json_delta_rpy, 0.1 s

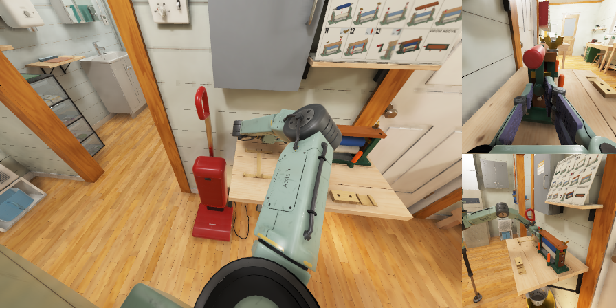R 868 -29 108, 37 -91 -17, -93 -37 -1, 20. Base. Head 21 43. Camera 233 30 538, 68 26 -69, 36 -93 0

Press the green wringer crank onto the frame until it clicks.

{"arm": {"grip": 0.08}}
